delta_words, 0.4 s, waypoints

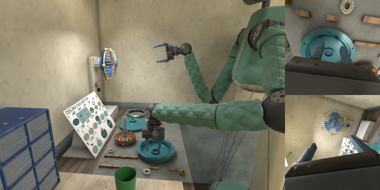R 104 56 1299, -97 17 19, 23 90 37, 110. L 55 515 784, 0 100 0, -98 0 21, 50. Base. Camera 1403, 0 27 96, 100 0 0

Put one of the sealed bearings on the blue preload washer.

R right 0 L left 37 down 6 near 111 cw 21 B500500500
